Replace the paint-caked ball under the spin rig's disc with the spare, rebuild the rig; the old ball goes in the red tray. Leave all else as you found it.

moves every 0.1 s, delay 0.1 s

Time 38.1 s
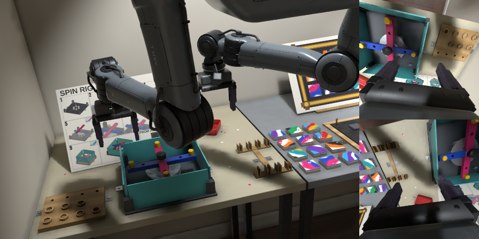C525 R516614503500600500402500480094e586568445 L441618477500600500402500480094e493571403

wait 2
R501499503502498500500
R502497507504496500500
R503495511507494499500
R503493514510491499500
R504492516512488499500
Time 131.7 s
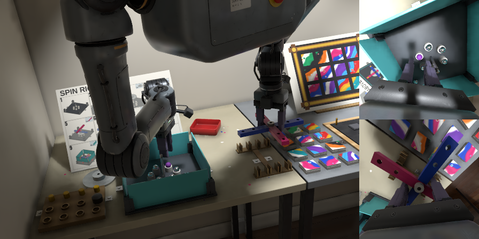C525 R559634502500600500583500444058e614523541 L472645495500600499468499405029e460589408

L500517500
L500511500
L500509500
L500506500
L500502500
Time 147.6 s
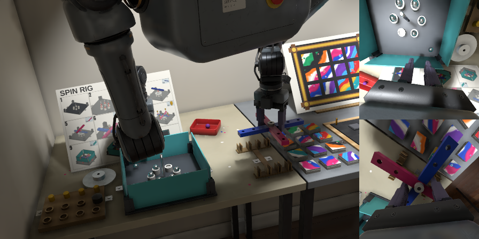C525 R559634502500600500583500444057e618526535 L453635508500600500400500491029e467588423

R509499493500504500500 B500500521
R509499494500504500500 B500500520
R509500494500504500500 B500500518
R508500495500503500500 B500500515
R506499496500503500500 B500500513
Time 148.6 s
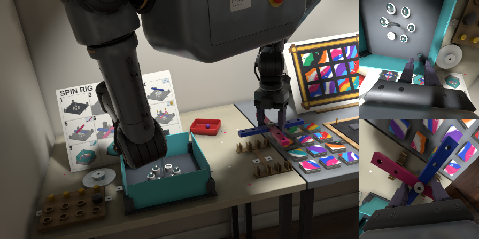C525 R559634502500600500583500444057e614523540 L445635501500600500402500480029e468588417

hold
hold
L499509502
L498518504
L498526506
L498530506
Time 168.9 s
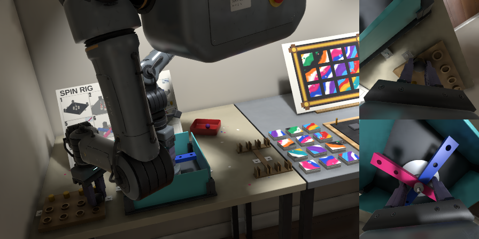C525 R469647485500600500583500444072e511542535 L420658461500600500445500416031e472588389

hold
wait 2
R500490501 L500490500
R500479501 L500478500
R501473500 L500466501
R504473500 L501459501500499500500
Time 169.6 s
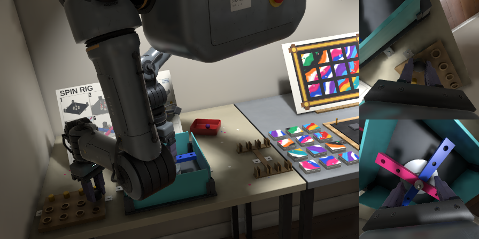C525 R469642485500600500583500444076e511540536 L420653461500600500445500416031e473588389

R512481502e505487510 L506460502500493500500
R523490504 L514467505499486500500e504500501
R537495505 L524480510499477500500e496500496
R547497507 L532491514500468499500e488500490
R552498507500499500500 L536497516500463499500e483500489
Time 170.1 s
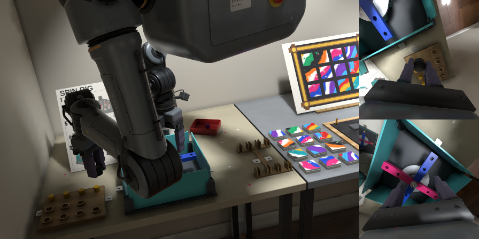C525 R479633487500600500583500444076e517535543 L425634464499600500464500407031e475587389

R553498507 L536499516500462500500e481501493
R553498508 L536500516500462500500
R553498508 L537500516501462499500
R554498508 L537500517501461499500
R553497507 L537500516500462500500
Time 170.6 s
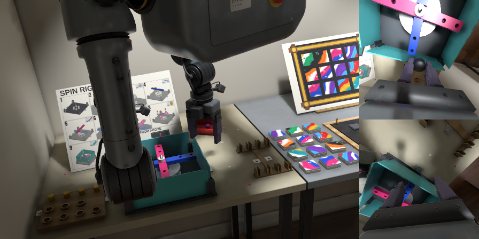C525 R508632493500600500583500445076e539533554 L445634474500600500535500406031e464588386

R552497507 L536500516500462500500
R552498508e576498498 L535500515500462500500
R553498508e592498487 L533500514500466499500
R554498507e593489478 L528501512500471499500
R549498507e588482469 L518505508500481500500
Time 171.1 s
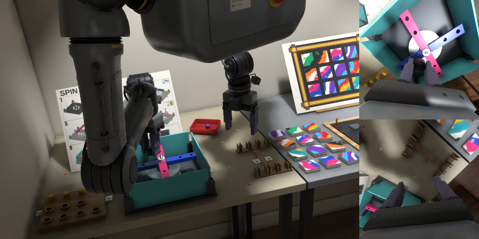C525 R537630498500600500583500445076e578531556 L464634483500600500587500451031e455589394

R543498507e577477464 L508508503500492500500
R534498505e554477469 L502506500500497500500
R522499503e535484477
R510500502
hold
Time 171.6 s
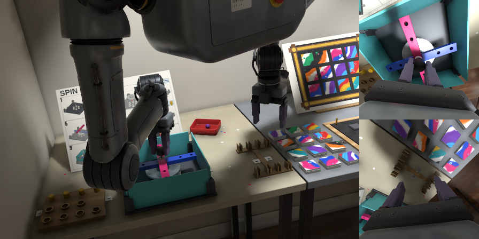C525 R558629502500600500583500445076e614521541 L469636485500600500595500469031e455589398

L500500500
hold
hold
L500501500
L500503499
L500505499
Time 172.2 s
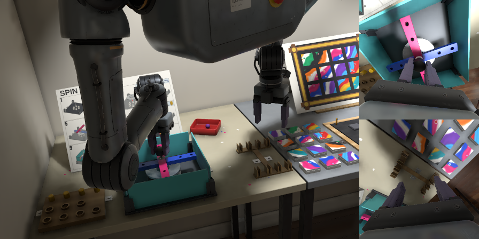C525 R559629502500600500583500445076e615520540 L469637485500600500595500468031e455589398

L500505499
L500504500
L500504500
hold
hold
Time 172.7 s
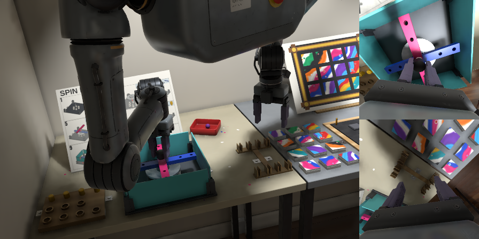C525 R559629502500600500583500445076e615520540 L469639485500600500595500468031e456589397

hold
Le496499502
Le492499505
L500501500e489499508
Le488499510
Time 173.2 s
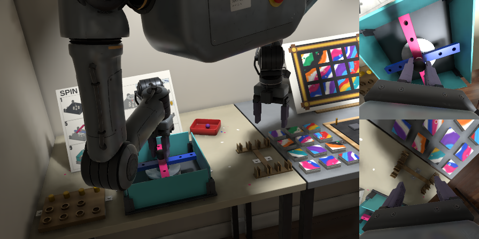C525 R559629502500600500583500445076e615520540 L469639485500600500595500468031e454589398

Le489499511
Le489499511
Le489498513
Le488497514
L500501500501513500500e493499508
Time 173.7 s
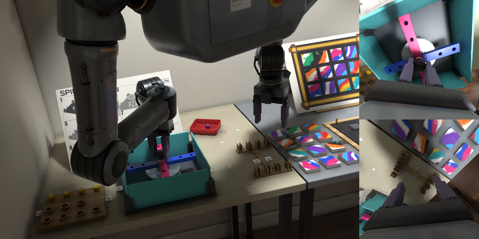C525 R559629502500600500583500445076e615520540 L469639485500600500595500468031e448588404

R500500500 L500501500501536500500
L500501500500551501500
L500501500500555501500
L501501500501556500500
L501501500501556500500
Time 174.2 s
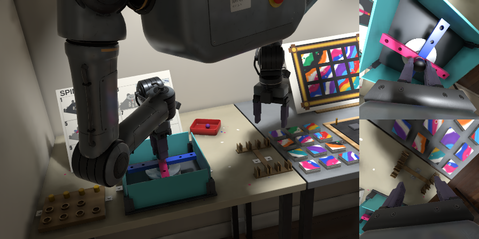C525 R559629502500600500583500444076e615520540 L469639485500600500546500411031e449589403

L501501500500557500500
L501501500500556500500
L501501500500556499500
L501501499500556499500
L501501499500556500500
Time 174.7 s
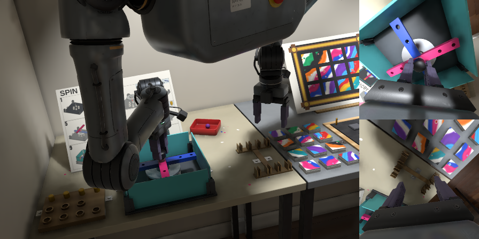C525 R559629502500600500583500445076e615520540 L469639485500600500444500417031e455589398

L501501499500556500500
L501501499500556499500
L501501499500556500500
L500501499500556500500
L500501499500556500500
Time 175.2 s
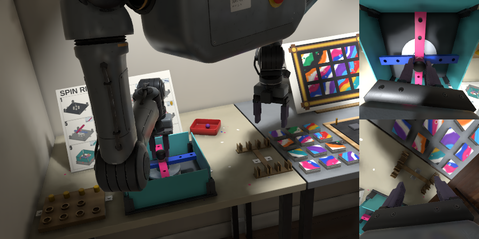C525 R559629502500600500583500445076e615520540 L469639486500600500400500510031e461589395

L500501499500556500500
L500501499499556500500
L500501499500555500500
L500501499500555500500
L499501500500556500500
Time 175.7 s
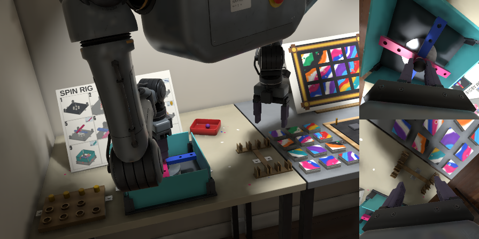C525 R559629502500600500583500445076e615520540 L469639485500600500460500592031e468589396

L499501500500556500500
L499501500500555500500
L499501500500555500500
L500501500500555500500
L500501501500556500500
